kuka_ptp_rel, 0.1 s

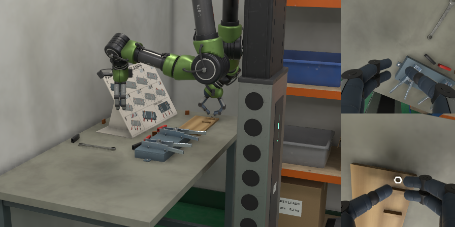R joints 74 -4 74 45 -75 75, 245 -505 828, 5 2 -100, -96 -27 -5, 16, tips 0 -17 130, 12 16 131, -12 16 131. L joints -2 -18 121 36 -84 118, 372 147 1028, 0 0 -100, 40 -92 0, 22, tips 0 21 146, 12 -19 147, -12 -19 146. Torso joints 838. Base. Camera -558 1832 1549, 38 -88 -28, -92 -40 0

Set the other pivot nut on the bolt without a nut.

R: PTP_REL {A1 -0.03, A2 0.28, A3 -1.04, A4 0.16, A5 0.55, A6 -0.54}
R: GRIP(16.1)
